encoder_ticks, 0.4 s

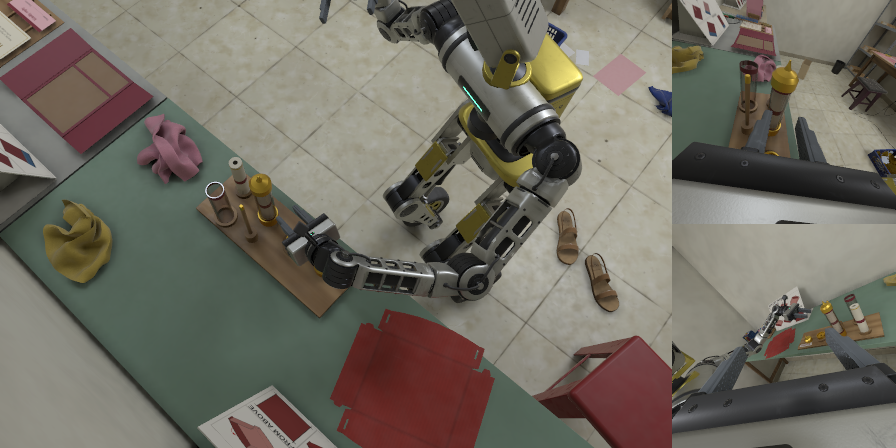R joints -6 41 72 131 -50 87 5, 260 -316 355, 60 79 -7, 71 -58 -41, 110. L joints 60 22 -41 69 -77 68 -54, 580 15 193, 13 -91 -38, -99 -15 3, 34. Torso joints 360. Camera 736 543 1333, -19 -37 -91, -88 47 0
1985,2520,2862,3541,1477,3036,2108,110,2736,2293,1583,2832,1170,2819,1439,34,360

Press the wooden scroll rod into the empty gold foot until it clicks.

1985,2520,2862,3540,1478,3036,2107,110,2805,2203,1494,2685,1030,2716,1515,34,360
